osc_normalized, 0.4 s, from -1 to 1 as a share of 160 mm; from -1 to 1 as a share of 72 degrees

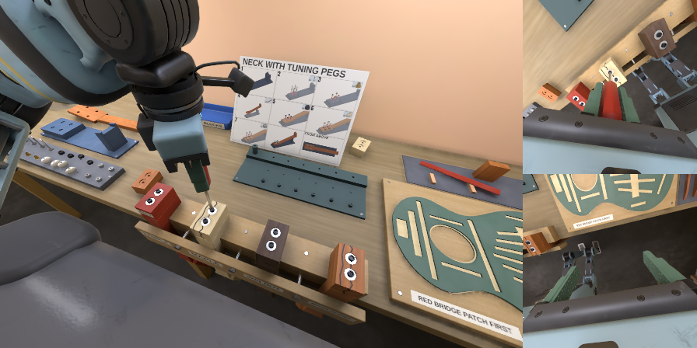R 291 -365 303, 0 0 -100, 0 -100 0, 110. L 345 190 216, 0 1 -100, -79 -61 -1, 26. Base. Head 20 48. Camera 189 27 448, 63 23 -74, 34 -94 0

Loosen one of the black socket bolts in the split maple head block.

[0.000, 0.000, 0.000, 0.000, 0.000, 0.000, -1.00, -0.003, -0.002, -0.026, 0.000, 0.000, -0.008, 1.00, 0.000, 0.000, 0.000, 0.000, 0.000]
